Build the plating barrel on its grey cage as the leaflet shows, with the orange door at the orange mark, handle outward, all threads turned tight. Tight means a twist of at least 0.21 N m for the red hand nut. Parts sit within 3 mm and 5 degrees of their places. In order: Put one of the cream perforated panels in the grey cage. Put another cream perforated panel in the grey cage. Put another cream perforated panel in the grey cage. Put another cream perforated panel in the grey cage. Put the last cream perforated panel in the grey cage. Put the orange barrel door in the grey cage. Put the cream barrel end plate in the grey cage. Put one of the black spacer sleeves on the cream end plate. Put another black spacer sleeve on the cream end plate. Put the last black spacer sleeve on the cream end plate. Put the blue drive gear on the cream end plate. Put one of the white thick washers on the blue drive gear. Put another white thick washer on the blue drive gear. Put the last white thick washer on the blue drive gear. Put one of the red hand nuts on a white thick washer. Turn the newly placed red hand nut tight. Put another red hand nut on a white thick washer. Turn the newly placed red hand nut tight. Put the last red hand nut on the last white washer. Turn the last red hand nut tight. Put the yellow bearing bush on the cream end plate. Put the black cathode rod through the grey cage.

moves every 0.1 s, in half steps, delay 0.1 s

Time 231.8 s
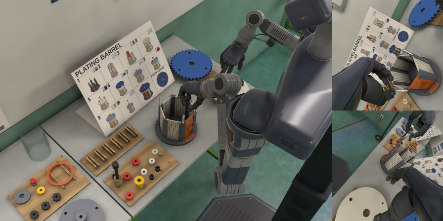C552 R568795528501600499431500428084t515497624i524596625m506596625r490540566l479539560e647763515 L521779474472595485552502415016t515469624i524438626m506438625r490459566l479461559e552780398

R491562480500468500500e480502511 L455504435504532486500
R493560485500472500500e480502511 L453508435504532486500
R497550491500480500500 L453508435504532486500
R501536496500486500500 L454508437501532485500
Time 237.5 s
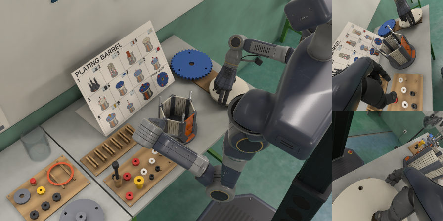C552 R566825524500600500459500409067t515505625i524587625m506587625r490540561l479540555e640766516 L494785437500600500487500401015t515475624i515434625m506457574r490459566l479461559e545779395

Lm500500501l500500501
Rr500501497l500501498 Lm500500502
hold
R502490499
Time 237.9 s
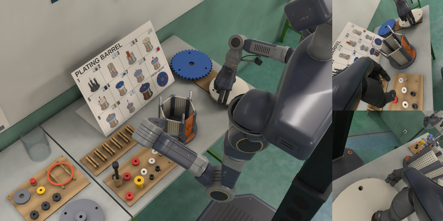C552 R566825524500600500459500409067t515505625i524587625m506587625r490540559l479540553e640766516 L494785437500600500487500401013t515473624i516434625m506456574r490459566l479461560e544779395

R502470499r500501499l500501498
R501438497501504502500e514488510
R501410497501508502500
R503394497500508500500i498483499r499501499
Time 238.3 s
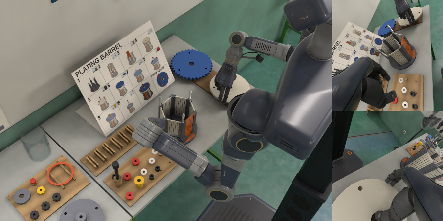C552 R566821524500600500459500409067t515505625i524587625m506587625r490541557l478541551e641765516 L494785438500600500487500401015t515474624i515433625m506456574r490459566l479461560e544779395

R503388497500508500500
R496388495500510500500
R491390491499510498500e494472538
R473402477499510498500e483472544
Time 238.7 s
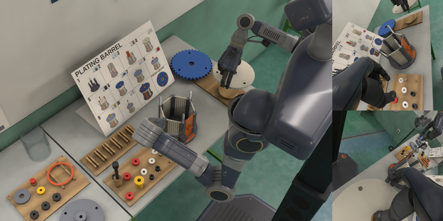C552 R565795524499600500452500412067t515505625i524587625m506587625r490542556l478542551e643761520 L494785437500600500487500401015t515474624i515433625m506456574r490459566l479461560e544779395

R448424458500510500500e463482540
R429452444500512500500e446492533
R415480435500512500500e437498525
R412498432501510502500e430502519
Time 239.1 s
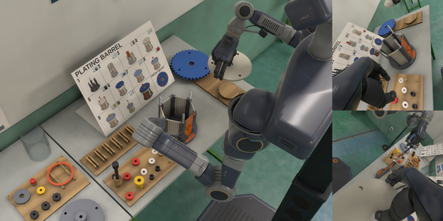C552 R555778516500600500445500416067t515505625i524587625m506587625r490542556l478542551e636757529 L494785438500600500487500401015t515474624i515433625m506456574r490459566l479461560e544779395

R412506432501508502500e427502514
R412508432500510500500e422498511
R411508435501510502500e418494508
R411508435501510502500e415494503
